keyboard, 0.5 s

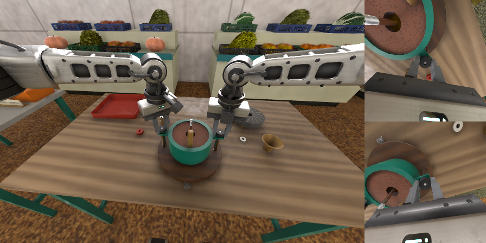R 134 310 297, 0 100 0, 97 0 -24, 28. L -74 309 317, 0 100 0, -84 0 -54, 28. Base. Head 3 41. Camera 439, 0 66 75, 100 0 0

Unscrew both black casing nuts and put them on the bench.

R> q59 x28 L> q59 x28
